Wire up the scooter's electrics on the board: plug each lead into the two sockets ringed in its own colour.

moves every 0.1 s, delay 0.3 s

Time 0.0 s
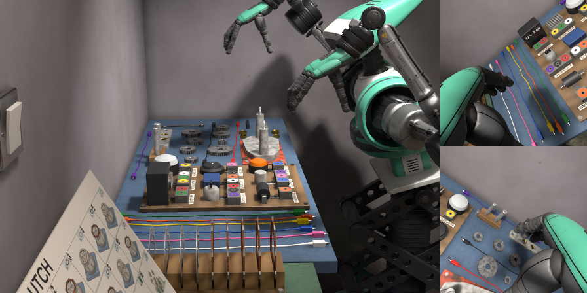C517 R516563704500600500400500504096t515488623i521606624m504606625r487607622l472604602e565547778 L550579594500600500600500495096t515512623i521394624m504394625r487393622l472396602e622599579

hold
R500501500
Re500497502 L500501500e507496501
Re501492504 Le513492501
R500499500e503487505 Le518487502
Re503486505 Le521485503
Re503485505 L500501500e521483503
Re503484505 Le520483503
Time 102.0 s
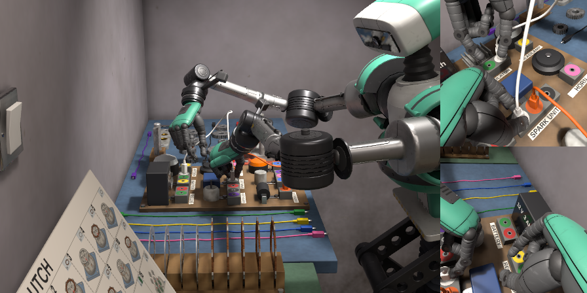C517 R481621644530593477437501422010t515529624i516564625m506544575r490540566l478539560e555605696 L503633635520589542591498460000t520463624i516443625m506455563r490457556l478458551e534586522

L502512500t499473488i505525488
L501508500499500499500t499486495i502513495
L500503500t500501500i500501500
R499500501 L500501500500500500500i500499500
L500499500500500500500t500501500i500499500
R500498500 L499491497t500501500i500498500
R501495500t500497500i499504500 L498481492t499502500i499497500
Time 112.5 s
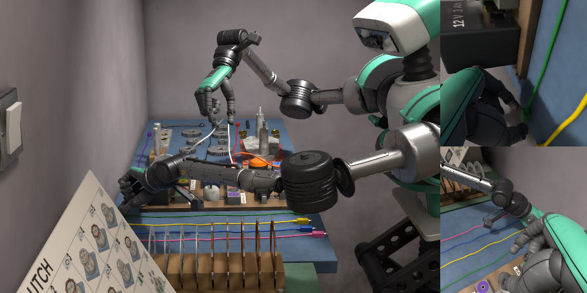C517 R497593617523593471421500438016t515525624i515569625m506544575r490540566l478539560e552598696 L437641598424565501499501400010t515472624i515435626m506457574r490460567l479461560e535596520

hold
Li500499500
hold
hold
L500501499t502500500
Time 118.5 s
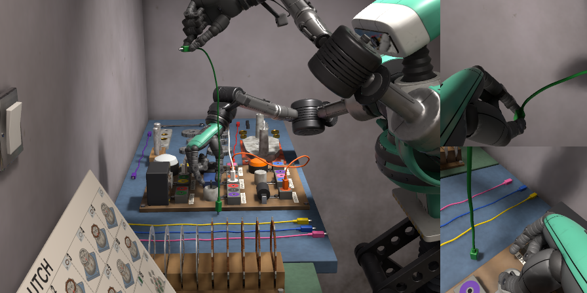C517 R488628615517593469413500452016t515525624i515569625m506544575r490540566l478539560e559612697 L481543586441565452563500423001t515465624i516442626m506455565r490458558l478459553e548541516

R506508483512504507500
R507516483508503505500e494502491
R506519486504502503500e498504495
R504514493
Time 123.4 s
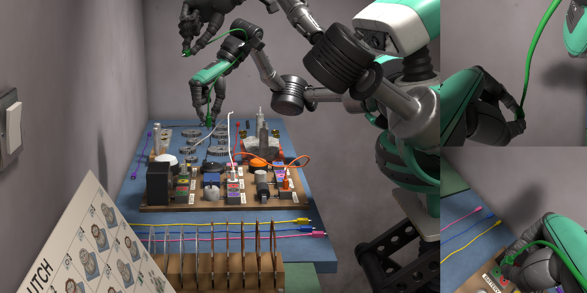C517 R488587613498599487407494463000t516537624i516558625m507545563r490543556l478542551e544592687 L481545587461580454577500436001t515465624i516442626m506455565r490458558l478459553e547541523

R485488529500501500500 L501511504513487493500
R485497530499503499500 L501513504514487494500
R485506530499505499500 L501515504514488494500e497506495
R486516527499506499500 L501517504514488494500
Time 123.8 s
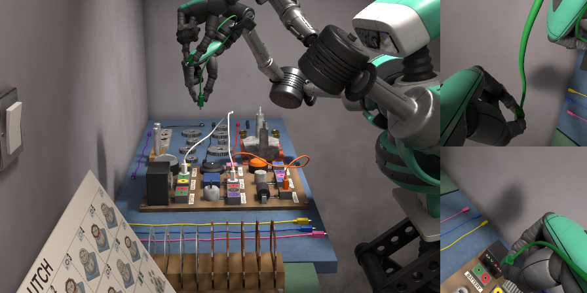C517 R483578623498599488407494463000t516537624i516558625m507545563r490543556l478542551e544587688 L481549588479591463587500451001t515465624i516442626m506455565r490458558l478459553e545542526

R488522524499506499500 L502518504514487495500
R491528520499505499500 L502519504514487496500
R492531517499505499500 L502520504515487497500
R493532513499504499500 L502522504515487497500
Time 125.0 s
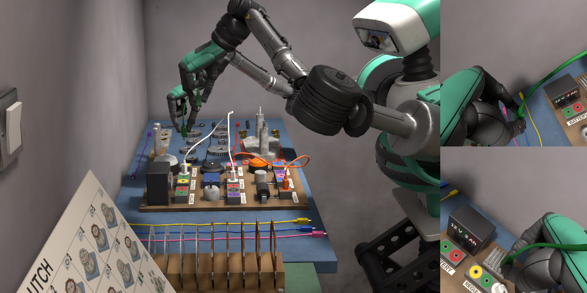C517 R472605645500599483402496479000t516537624i516558625m507545563r490543556l478542551e557600700 L484574595499598519600500502001t515465624i516442626m506455565r490458558l478459553e541558513

R499533501499502500500 L503533503515487503500
R500525501499502500500 L503534502515487504500e503520486
R501513500 L503535502514487505500
R501504500 L503534501514488505500
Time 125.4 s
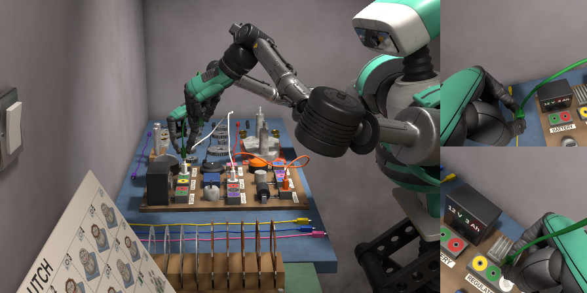C517 R471620646500599483402497482000t516537624i516558625m507545563r490543556l478542551e561605702 L485587597492592538598500520001t515465624i516442626m506455565r490458558l478459553e541566506

L502532501513489505500
L502528500511490505500
L502524500508492504500
L502518500506494503500
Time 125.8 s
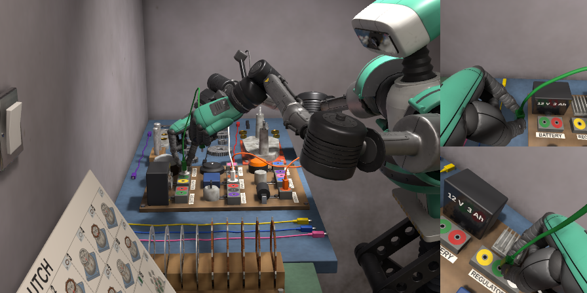C517 R471627646500598482401497483000t516537624i516558625m507545563r490543556l478542551e563608703 L486600599479582553593500537001t515465624i516442626m506455565r490458558l478459553e542574501

L501513500504496503500e501507498
L500508500503497502500
hold
hold
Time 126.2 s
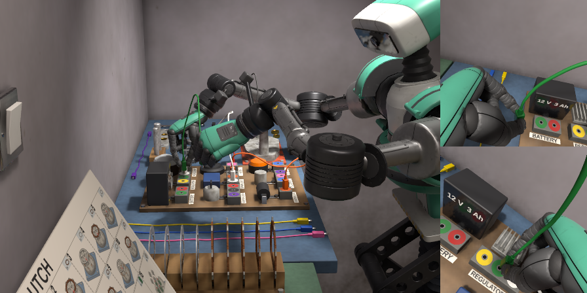C517 R471627646500598482401497484000t516537624i516558625m507545563r490543556l478542551e563608703 L486610599468573560588500548001t515465624i516442626m506455565r490458558l478459553e542582500

hold
R500502500
R499504500499500501500 L501499500
R500505500
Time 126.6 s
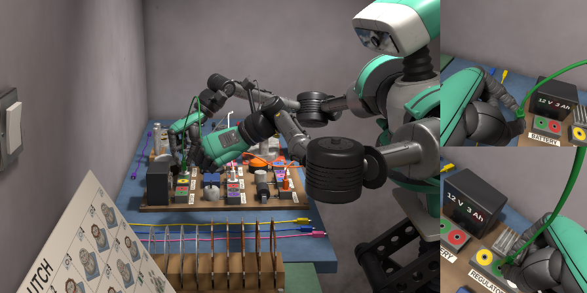C517 R471627646500598482401497484000t516537624i516558625m507545563r490543556l478542551e563608703 L486612599465571561587500550001t515465624i516442626m506455565r490458558l478459553e543583500

R500505500
R500506500
R500507500
R501505500
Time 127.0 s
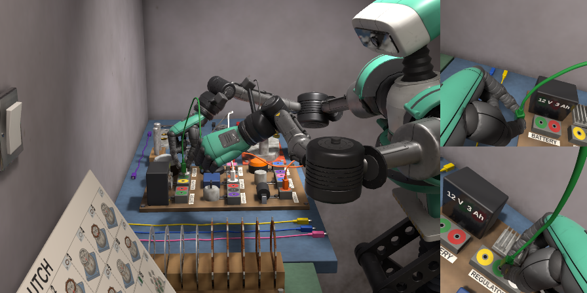C517 R471628646499598481401496483000t516537624i516558625m507545563r490543556l478542551e564608703 L486612599465571561587500550001t515465624i516442626m506455565r490458558l478459553e543583500

hold
hold
hold
R501507500
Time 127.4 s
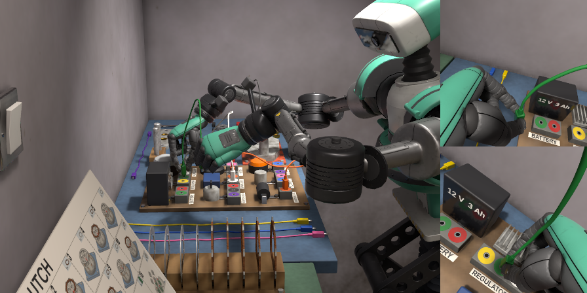C517 R471630646499598481401495483000t516537624i516559625m507545563r490543556l478542551e564609703 L486612599465571561587500550001t515465624i516442626m506455565r490458558l478459553e543583500

R501510499500499500500t502520492i504479491m500499501r500500501
R501512500500493500500t503528488i506472487
R500513500500485500500t502528487i505471486
R500514501500481499500m500500499r500500499
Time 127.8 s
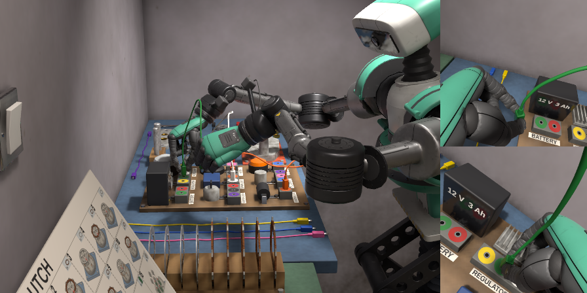C517 R471631646498598481402495483000t516537624i516559625m507545563r490543556l478542551e564609703 L486612599465571561587500550001t515465624i516442626m506455565r490458558l478459553e543583500

R499513500500479499500
R500512500501479499500
R500513499501480499500
R501513499501487499500
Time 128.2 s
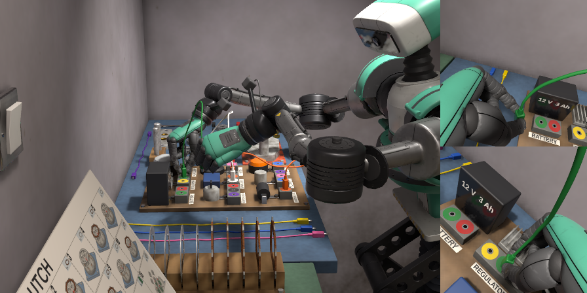C517 R471632646501598480407494465000t516538624i516558625m507545563r490543556l478542551e565609703 L487612599465571561587500550001t515465624i516442626m506455565r490458558l478459553e543583500

hold
hold
hold
R501508499t499524489i505474488m500500501r500500501
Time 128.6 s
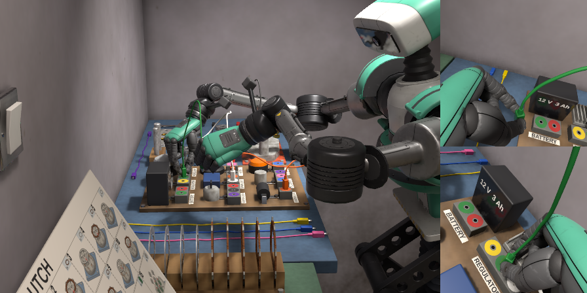C517 R471632646504598481416493446000t519538624i516558625m507545563r490543556l478542551e562610701 L487612599465571561587500550001t515465624i516442626m506455565r490458558l478459553e543583500

R500503500500500499500t498511496i503486495m500499505r500498503l500500502
R500502500500500500500t496496500i500501499m499499510r500499505l501497505
R500499500t496491501i499507500m499500506r500499505l501497507e501496502
R500491500t495490500i498507500m500500503r500499504
R498480501i499506501m500500502r500500502l500500504
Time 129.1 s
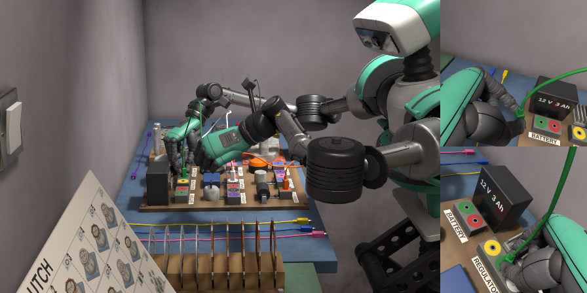C517 R471632646504598481416493446000t519537624i516559625m507544566r490542558l478542552e562609701 L486612599465571561587500550001t515465624i516442626m506455565r490458558l478459553e543583500

R498474502t499497500i499502500m500500502r500500502
R497471502t500500501m500500502r500500502
R497471502i500499500m500500502r500500502 L499499501500499500500
R497470502 L498497503499497500500
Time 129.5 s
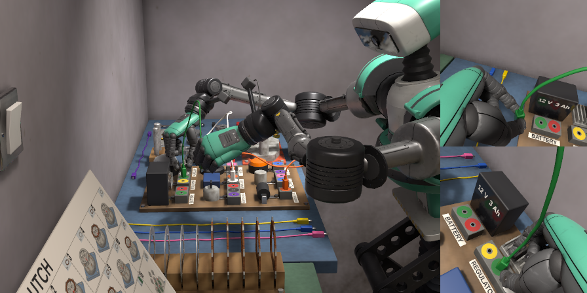C517 R470628646504598481416493446012t514527624i515566625m506544572r490541563l478539559e562608701 L486612599465571561587500550001t515465624i516442626m506455565r490458558l478459553e543583500

R497465502499500498500r500499501 L495493506499494500500
R496459503498501497500r500499501 L492489510499491499500
R494453508496501496500 L484487519498488499500
R490452513495501495500 L477489528497486499500
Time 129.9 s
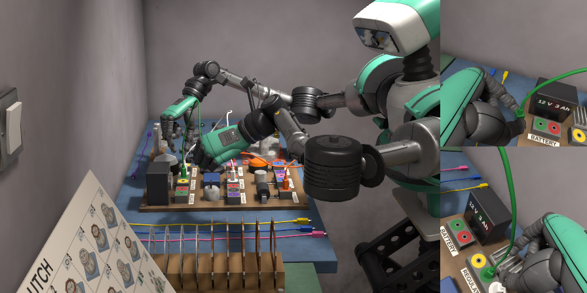C517 R469617647504598482416493446012t514528625i515566625m506543574r490541565l478539560e558604700 L486611600464571560586500551001t515465624i516442626m506455565r490458558l478459553e542583501

R483461525493502492500 L476505530497486499500i501508497e482496554
R477476534492503490500 L479523525498487499500e488504546
R475497536492503490500 L486536516499490499500t501492498i501509497e493512533
R477512533493502492500 L492536509499493500500t501490497i501510497m500500499r500500499l501500499
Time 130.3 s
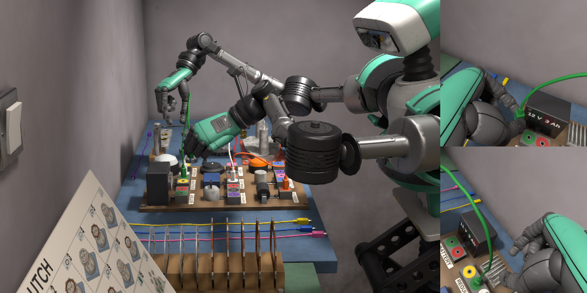C517 R467599650509597477415495447011t515528625i515565625m506543574r490540566l478539560e552596696 L479607606456573552577500564001t515465624i516442626m506455565r490458558l478459553e536580515

R483521526496502495500 L497532503499495500500t502489497i502512497m500500498r500499498
R487520520 L499526501500497500500t501493498i501508498
R491516514 L501519501500498500500i501507498m500501500r499500500
R494512509 L500513500m500500501r500501501l500500501
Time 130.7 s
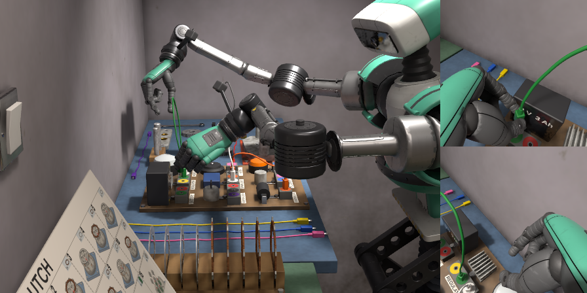C517 R458597664522591464413501450011t515528625i515565625m506543574r490540566l478539560e544586688 L473620614450575543566501575001t515465624i516442626m507455565r490458558l478459552e532583529

R497506505500500500500 L500507500m500500502
Lr500500501
hold
hold
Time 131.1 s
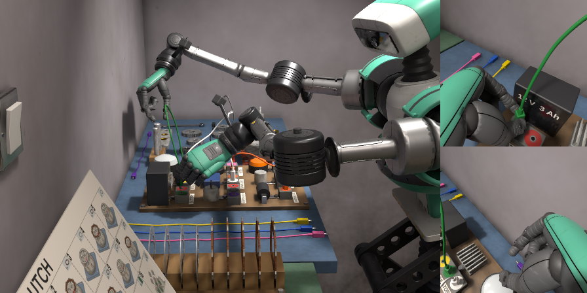C517 R454602669522591464413501451011t515528625i515565625m506543574r490540566l478539560e542583684 L472628614449575542564501576001t515465624i516442626m507456565r490458558l478459552e532588532

R501500500 L502500500499500500500
L503501500
L502502500499499499500
L501502500
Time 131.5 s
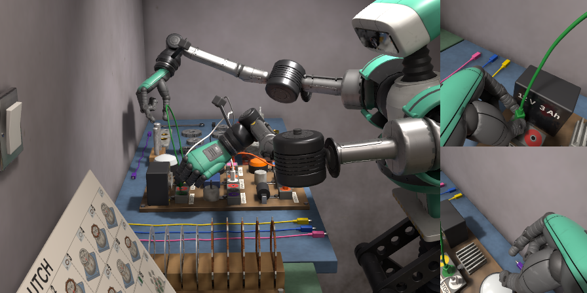C517 R454603670522591464413501451011t515528625i515565625m506543574r490540566l478539560e541582684 L472628614449575542565501576001t515465624i516442626m507456566r490458558l478459553e532588532

L500503500
L500504500
L500506500e500499500
L501507500
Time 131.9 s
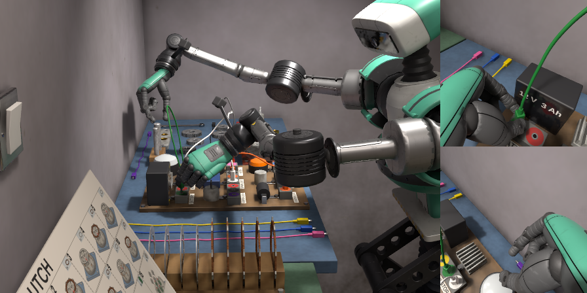C517 R454603670522591464413501451011t515528625i515565625m506543574r490540566l478539560e541583684 L473629614449576540564502577001t515465624i516442626m507456566r490458558l478459553e532589532

L501505500
Li501508497
Lt500492498i501509497
Lt500490497i502510496m500500499r500500499l500500499
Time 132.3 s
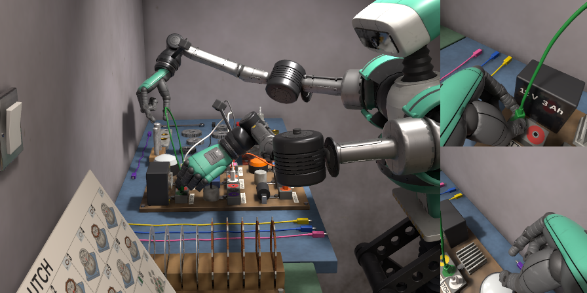C517 R454603670522591464413501451011t515528625i515565625m506543574r490540566l478539560e541583684 L473631614449576540564502577001t516465624i516442626m507456566r490458558l478459553e532588532

Lt500489497i502512496m500500498r500499498
Lt500488496l500499499
L500505501500501499500t501480493i503519492
L499509501500501497500t503471487i506528486l501500500
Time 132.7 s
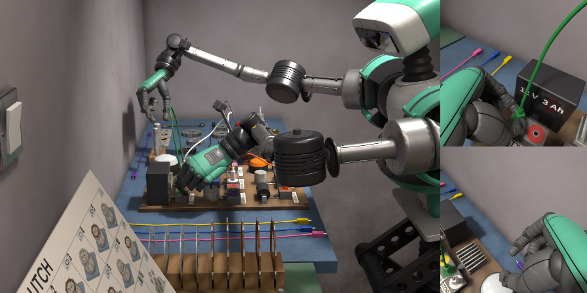C517 R454603670522591464413501451011t515528625i515565625m506543574r490540566l478539560e541583684 L473631614449576540564502577001t516465624i516443626m507455565r490458558l478459552e532589532

L498511500499505496500i506529486
L498512500499512497500i506529486m500500499
L498513499499518498500r500500499l500500499
L498511499500520499500i506529485
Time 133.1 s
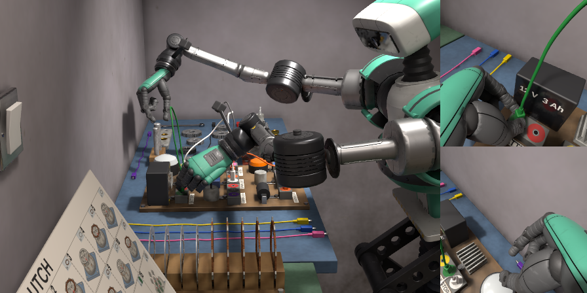C517 R454603669522591464413501451011t515528625i515565625m506543574r490540566l478539560e541583684 L473632614451577541565501576000t516463624i516443625m507455564r490457557l478458552e532589532

L498513499499521499500e505499475
L498514500499521498500
L499513501499516498500
L500513502499509498500
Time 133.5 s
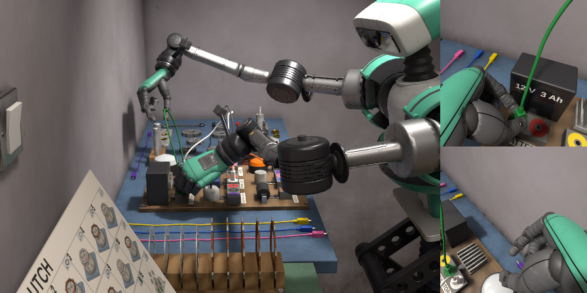C517 R455602669522591464413501451011t515528625i515565625m506543574r490540566l478539560e541583684 L473633614462577551580501560000t518464624i516443625m507455563r490457556l478459551e533589525

hold
hold
hold
hold
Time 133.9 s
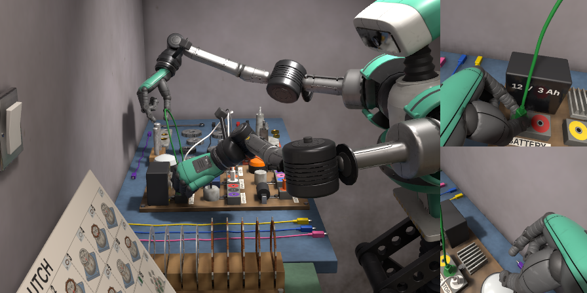C517 R455603669522591464413501451011t515528625i515565625m506543574r490540566l478539560e541583684 L472633613471577556590501544000t521464624i516444625m507455563r490457556l478459551e535588518

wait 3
L501507501500500499500t498479492i504520492
L501503500t499494498i501506498
L500502500500500500500t500501500i500499500
L501499499t500501500
R501498500501501501500 L504493495t500501500i500498500
R502496501503502502500t500499499i500501500 L507484490t500499500i500501500
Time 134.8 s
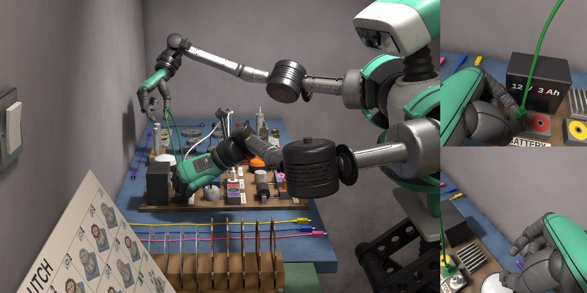C517 R454603670522591464413501451011t515528625i515565625m506543574r490540566l478539560e541583684 L473633613471577556590501545000t521465625i516444625m507455563r490457556l478459551e535588517

R503493503505504503500 L516477490500502499500t500503499i500497499e505486484
R504489505507506504500i500501500 L524473492499504499500t497509500i499490500m500500502r500502504l500501504e506483482
R509488511510509505500 L532470495498507499500t495509500m500501507r500501504l500501503e507482482
R515487519512511505500 L535467496498508499500t495505500m500500506r500502507l501502505e507483484
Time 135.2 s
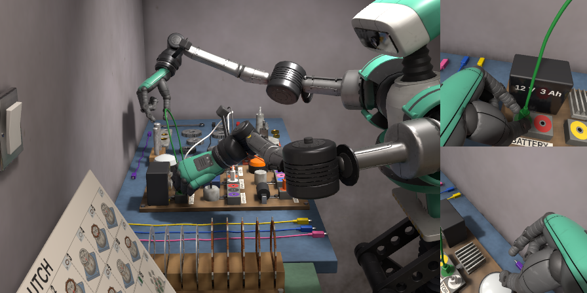C517 R454602670520591465412501452012t515528625i515566625m506543574r490540566l478539560e542584686 L474631612471577556590501544003t521467625i516442625m507455563r490457556l478459551e536587515

R520489529514512505500e528505534 L535464497498509499500m500500503l501500503e509481485
R524491536514512505500 L534463499498510499500i500499500m500500502r500501505l500500503e508481486
R527493541514511505500 L532461501498511499500t499500500r500500502l500500502e508480489
R529496544514511504500 L531461503497512499500m499500502r500500502e507480492
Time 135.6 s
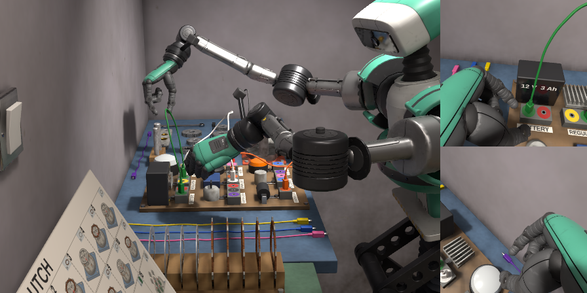C517 R457598674511596476407501463013t514527624i515566626m506544574r490540566l478539560e549587694 L485619609476579557593501537016t517475624i515432625m507456569r490459561l478460554e538580508

R529499545513510503500 L528459506497513499500m499500502l501500501e506479496
R529502546513510502500 L524458510496515499500m500500502l501500501
R528503547512510501500 L517460514496516499500m500500502
R528505547512509501500 L510464518496517499500m500500502l500501501
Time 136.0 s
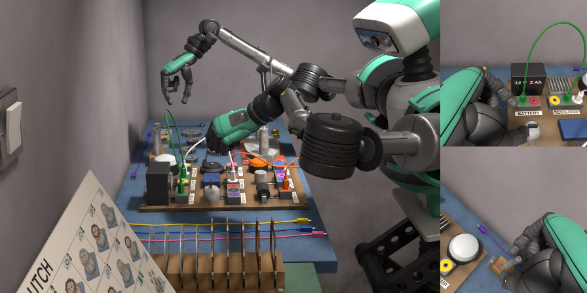C517 R467595691502600494402500478013t514527624i515566626m506544574r490540566l478539560e562588707 L499604609485580557597501524016t515475624i515431625m507456571r490460565l478460558e542573503

R528507546512509501500 L502469521496517499500m500500502
R528509545512509500500 L495473523496517500500
R528511546512509500500 L490478525496517500500
R527512545512509499500 L485483526497517500500
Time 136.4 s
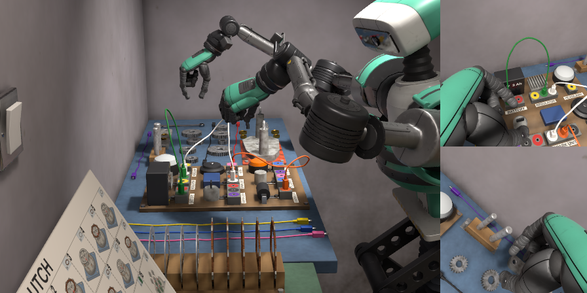C517 R479596710499599511400500492013t514527624i515566626m506544574r490540566l478539560e577587716 L507588614498584555600501502016t515475624i515431625m506457573r490460566l479461559e542566505

R527514545512510499500 L481489526497517501500
R526517544512510499500 L479494525496517501500e491500530
R526520543513510499500 L478498525496517502500e492501531
R525523542514511498500 L478500524497517502500e493502532
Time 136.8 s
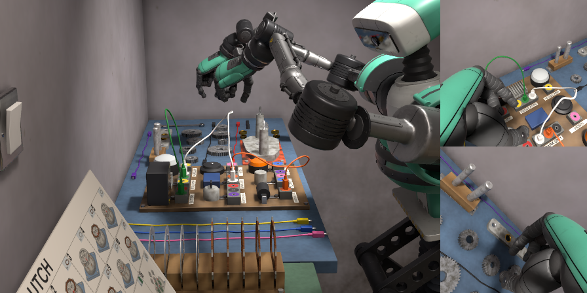C517 R489600727501597526400500503013t514527624i515566626m506544574r490540566l478539560e592583721 L505580622509586549598500482016t515475624i515431625m506457574r490460566l479461559e538563514

R523528539514511497500 L478505521497517502500e494507530
R520531535514511496500 L479508518497516502500
R515532527514511496500 L483512515497515502500
R511530519513510496500 L488511511498514503500
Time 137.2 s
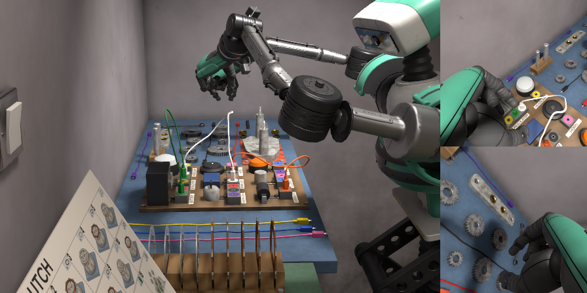C517 R501608747509589544402500519013t514527624i515566626m506544574r490540566l478539560e604577722 L496578633520589540590500456016t515475624i515431625m506457574r490460566l479461559e535564527

R507526511510508497500 L493511507498511502500
R504522506508507497500 L496509503499509502500
R501516503506505498500 L498507502499507501500
R500512501504503498500 L499505501499505501500
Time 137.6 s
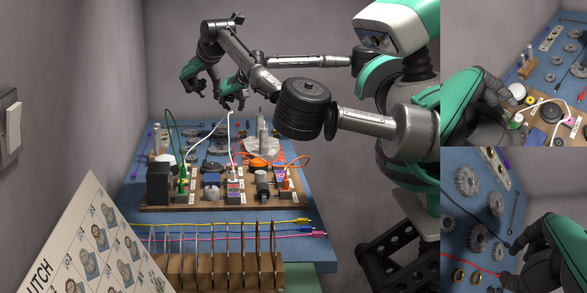C517 R508618759519580556405500532013t514527624i515566626m506544574r490540566l478539560e606576722 L489581639526591532580499439016t515475624i515431625m506457574r490460566l479461559e533567538

R500505500
hold
hold
L500500499
